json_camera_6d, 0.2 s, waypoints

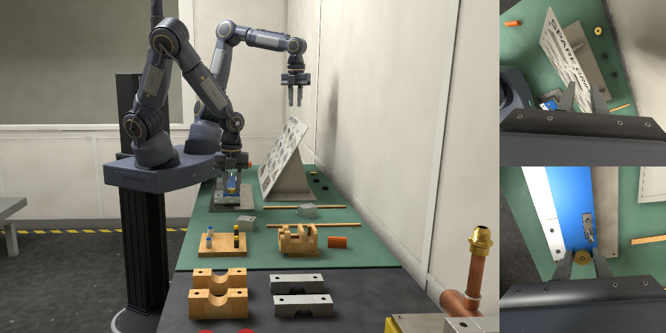R -60 73 1307, -1 97 24, 100 1 -3, 33. L 185 -257 1596, 0 97 24, 88 11 -47, 25. Base. Camera 449, 0 -97 -24
{"right": {"position": [-0.060, 0.073, 1.307], "rotation": [0.028, -0.235, 0.971, 1.000, 0.012, -0.027], "gripper": 0.033}, "left": {"position": [0.185, -0.257, 1.596], "rotation": [0.479, -0.209, 0.853, 0.878, 0.113, -0.465], "gripper": 0.025}, "base": [0.000, 0.000, 0.000]}

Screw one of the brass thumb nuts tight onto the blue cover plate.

{"right": {"position": [-0.060, 0.074, 1.307], "rotation": [0.027, -0.236, 0.971, 1.000, 0.012, -0.025], "gripper": 0.000}, "left": {"position": [0.185, -0.257, 1.595], "rotation": [0.479, -0.210, 0.852, 0.878, 0.113, -0.465], "gripper": 0.025}, "base": [0.000, 0.000, 0.000]}
